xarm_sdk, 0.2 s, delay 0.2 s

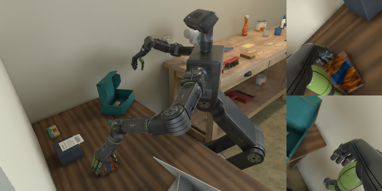R 520 -161 210, -1 -1 -100, 100 0 -1, 43, tips 15 18 124, 21 75 125, 4 75 125, -13 76 122, -28 78 109. L 396 577 16, 0 1 -100, -62 -78 0, 85, tips 16 5 125, 21 -95 126, 4 -95 125, -13 -94 122, -28 -102 103. Base. Camera -109 1122 778, 38 -79 -49, -92 -38 -10
right.set_servo_cartesian([520.3, -160.6, 210.3, -179.7, 0.5, 89.9])
right.set_gripper_position(379)
right.move_thumb(15.2, 17.6, 124.1)
right.move_index(21.4, 75.5, 125.3)
right.move_middle(3.9, 75.5, 125.5)
right.move_ring(-12.9, 76.4, 121.7)
right.move_little(-27.7, 78.3, 108.9)
left.set_servo_cartesian([395.7, 576.7, 15.9, -179.7, 0.2, -38.6])
left.set_gripper_position(753)
left.move_thumb(15.7, 5.4, 124.8)
left.move_index(20.8, -94.7, 125.6)
left.move_middle(3.5, -94.7, 125.3)
left.move_ring(-12.7, -94.3, 121.6)
left.move_little(-28.4, -102.2, 103.5)
base.move(0.0, 0.0, 0.0)

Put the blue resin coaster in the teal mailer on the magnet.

right.set_servo_cartesian([519.9, -160.8, 210.5, -179.7, 0.4, 89.9])
right.set_gripper_position(378)
right.move_thumb(15.2, 17.8, 124.2)
right.move_index(21.4, 75.6, 125.3)
right.move_middle(3.9, 75.5, 125.4)
right.move_ring(-12.8, 76.6, 121.7)
right.move_little(-27.7, 78.5, 108.9)
left.set_servo_cartesian([413.9, 526.8, 81.2, -179.7, 0.1, -47.4])
left.set_gripper_position(622)
left.move_thumb(15.3, -17.9, 126.8)
left.move_index(20.7, -82.7, 126.7)
left.move_middle(3.7, -86.9, 125.3)
left.move_ring(-11.7, -89.3, 121.6)
left.move_little(-27.9, -101.7, 104.3)
